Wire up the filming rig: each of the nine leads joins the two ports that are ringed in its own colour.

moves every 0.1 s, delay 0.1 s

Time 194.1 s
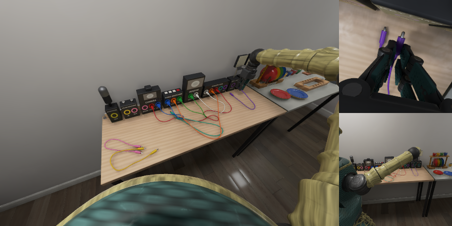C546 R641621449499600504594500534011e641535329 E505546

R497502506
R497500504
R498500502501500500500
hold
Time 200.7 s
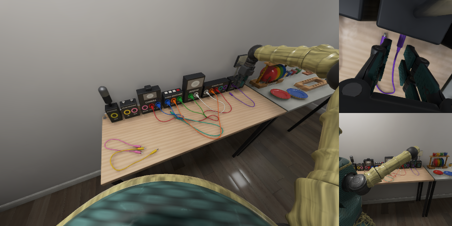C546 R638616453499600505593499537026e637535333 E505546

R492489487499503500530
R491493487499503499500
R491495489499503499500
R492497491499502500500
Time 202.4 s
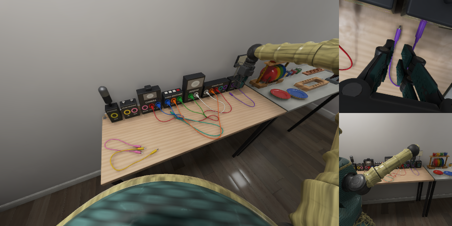C546 R633614445500600502594500534017e640528327 E505546

R500528501e503515504
R499531500
R499531500
R499524500
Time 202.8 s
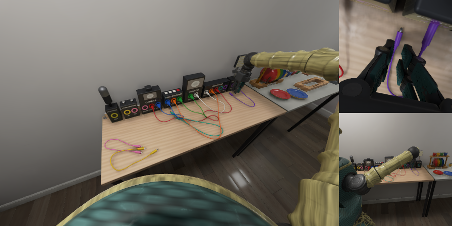C546 R633627445500600502594500535017e641534329 E505546

R499518500
R499512500
R500508500
hold
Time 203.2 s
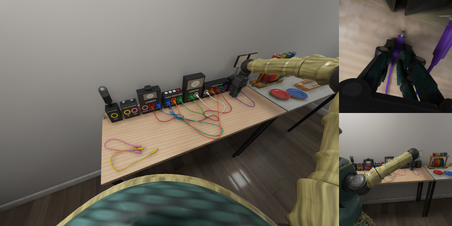C546 R633636445500600502594500535017e640538331 E505546

R499500500
R499500500500499500483
hold
hold
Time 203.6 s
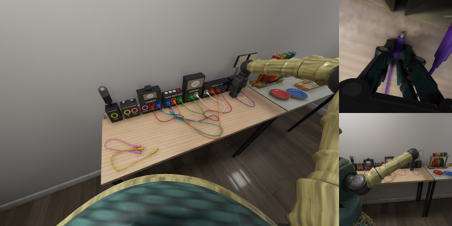C546 R633636445500600502594500535016e640538332 E505546

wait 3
R499499500
R499497500
R500492500
R500486499
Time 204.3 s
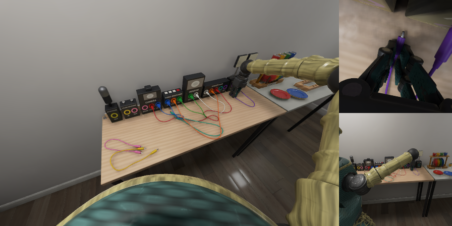C546 R632636445500600502594500535010e640538331 E505546

R499478499e502492494
R499472499e502490493
R499465500e500486493
R498461499e499483493
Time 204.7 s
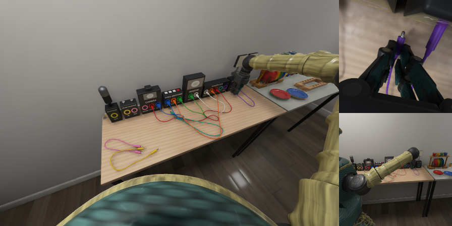C546 R633627445500600502594500535010e641534329 E505546

R496462497500500500500e499482492
R493466495e500484492
R491474493
R489483491
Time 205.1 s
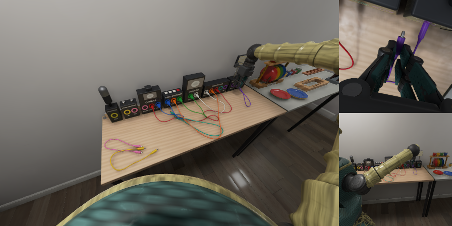C546 R631611444500600502594500535010e641527326 E505546

R487493490500499500500
R487502491
R488511492500499500500
R490518494
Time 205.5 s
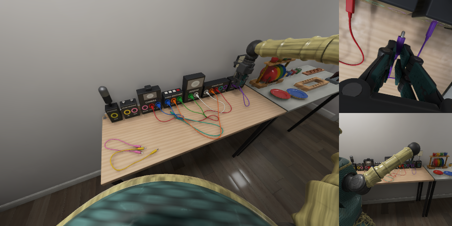C546 R626608440500600503593499536010e642523323 E505546

R492522499500499500500
R494523502
R495521505500499500500e499513508
R496517507
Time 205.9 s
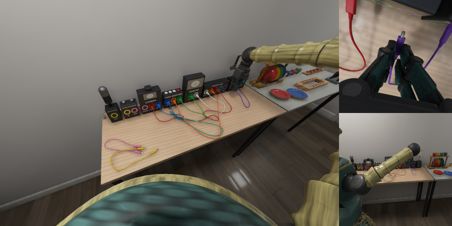C546 R623617439500600502593499537010e641525324 E505546

R497512508
R496506507
R496502505
R498500504
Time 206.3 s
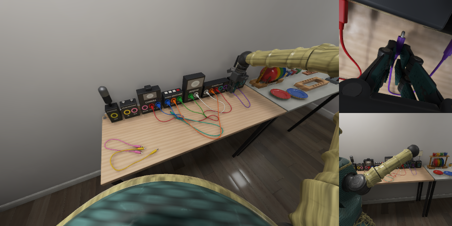C546 R621623442500600502593500538010e640529328 E505546

hold
R499500501
hold
hold
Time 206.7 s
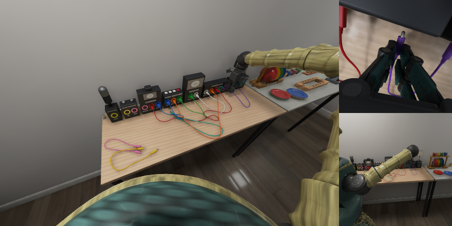C546 R621623444500600502593499538010e639529329 E505546

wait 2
R499499500
hold
R499498501
R499499502
R499499503
R498499504
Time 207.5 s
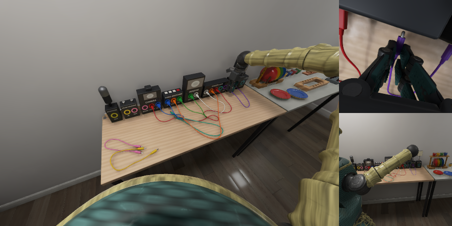C546 R620623444500600502592499538010e638529330 E505546

R497499505
R497500505
R497500506
R496499507
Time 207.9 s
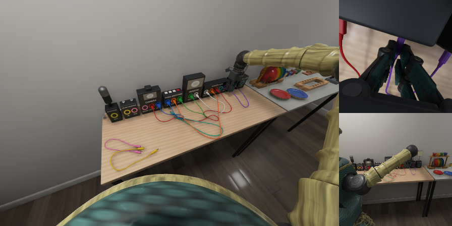C546 R620623446500600502593499538010e637530331 E505546

R496499507
R497499507
R497499505
R497499506
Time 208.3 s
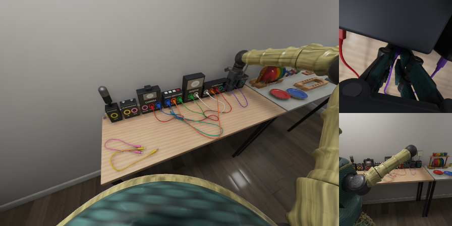C545 R619623448500600501593500538010e635531333 E505546

hold
R498499505
R498499504
R498499503
R498499503
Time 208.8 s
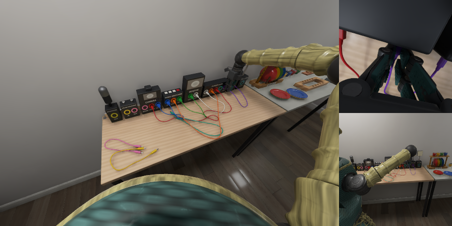C545 R619623448500600501593500538010e634531334 E505546

R498499502
R498499501
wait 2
R499499501
R499499501500500500516
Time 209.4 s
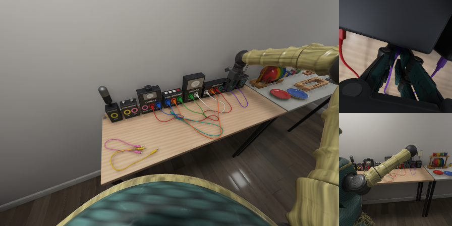C546 R619623448500600502593499538010e635530333 E505546

hold
hold
hold
hold
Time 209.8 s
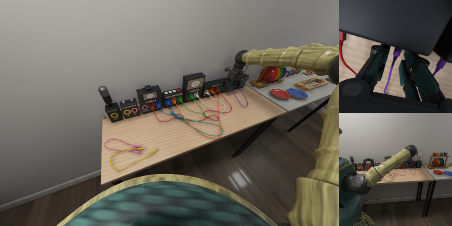C546 R619623448500600502593499537027e635530333 E505546

R500498499
R500497499
R500495499
R499491498501499501500
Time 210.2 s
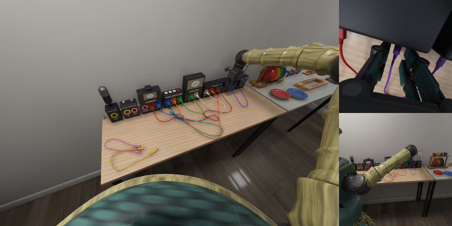C546 R619622448500600502593499538026e635530333 E505546

R498486497
R498480495502500500510e507492490
R496475493503500501500
R491472488504500502520
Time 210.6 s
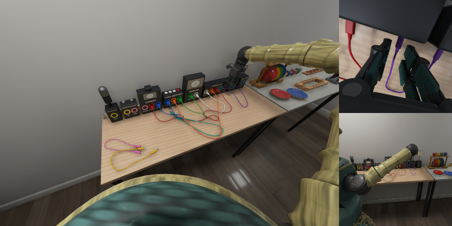C546 R619615446499600504592499538031e637527330 E505546

R486472483505500502500
R478474477505500502509
R470478471506501503500e517480470
R463484466507501503500e517482468
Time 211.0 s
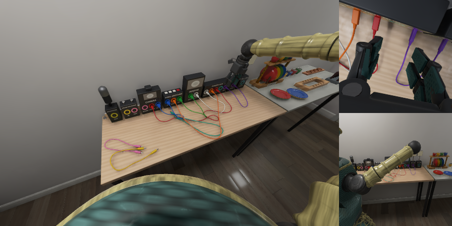C546 R611604438496599512593499538056e642519320 E505546

R458490460507502503500e515483468
R453495456506505504500e512483470
R450498454506507505500e508482473
R448500454505510506500e502480477
